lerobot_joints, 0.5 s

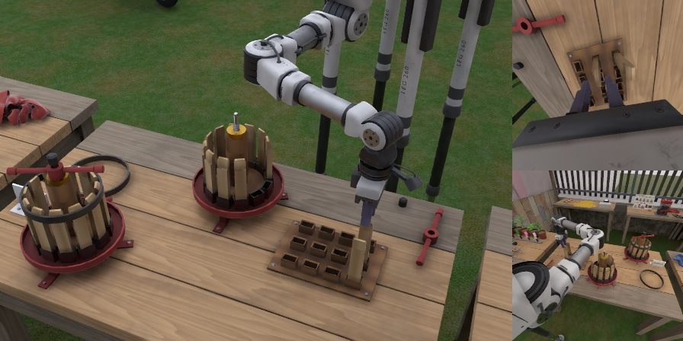R joints -8 92 -90 89 -88 90 -22, 585 446 174, 0 0 -100, 88 48 0, 28. Torso joints 665. Base. Camera 1329 1016 1016, -48 -62 -62, -79 61 -1
{"j1.pos": -7.9, "j2.pos": 92.2, "j3.pos": -90.5, "j4.pos": 88.8, "j5.pos": -87.8, "j6.pos": 89.6, "j7.pos": -21.9, "grip.pos": 25, "t1.pos": 664.9, "forward.pos": 0.0, "left.pos": 0.0, "turn_left.pos": 0.0}

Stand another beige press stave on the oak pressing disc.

{"j1.pos": -7.8, "j2.pos": 90.1, "j3.pos": -91.9, "j4.pos": 88.7, "j5.pos": -89.6, "j6.pos": 87.8, "j7.pos": -22.4, "grip.pos": 0, "t1.pos": 662.9, "forward.pos": 0.1, "left.pos": 0.1, "turn_left.pos": 0.0}
